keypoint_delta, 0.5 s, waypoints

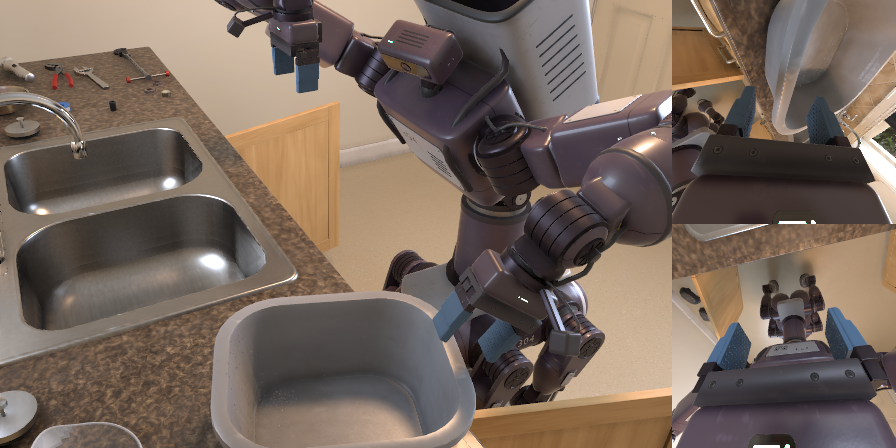R -72 388 1119, 0 100 0, -44 0 90, 94. L 162 530 590, -54 84 -7, -83 -55 -10, 64. Camera 671, 0 53 85, 100 0 0

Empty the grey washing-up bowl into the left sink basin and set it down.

R500500500 L538439511501499501501499501
